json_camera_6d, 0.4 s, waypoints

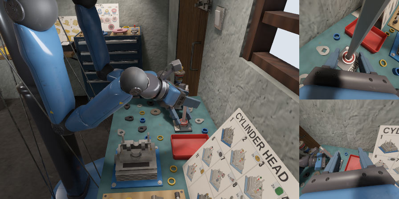R 135 -2 622, 80 21 56, 42 48 -77, 55. L 158 93 858, 42 88 -20, -84 30 -44, 58. Base. Camera 589, -2 -84 -54
{"right": {"position": [0.135, -0.002, 0.622], "rotation": [0.437, -0.849, -0.296, 0.416, 0.483, -0.771], "gripper": 0.055}, "left": {"position": [0.158, 0.093, 0.858], "rotation": [0.331, -0.358, -0.873, -0.844, 0.302, -0.444], "gripper": 0.058}, "base": [0.000, 0.000, 0.000]}

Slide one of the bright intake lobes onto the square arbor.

{"right": {"position": [0.163, -0.069, 0.633], "rotation": [0.217, -0.974, -0.068, 0.640, 0.194, -0.743], "gripper": 0.055}, "left": {"position": [0.123, 0.032, 0.882], "rotation": [0.325, -0.274, -0.905, -0.817, 0.401, -0.415], "gripper": 0.058}, "base": [0.000, 0.000, 0.000]}
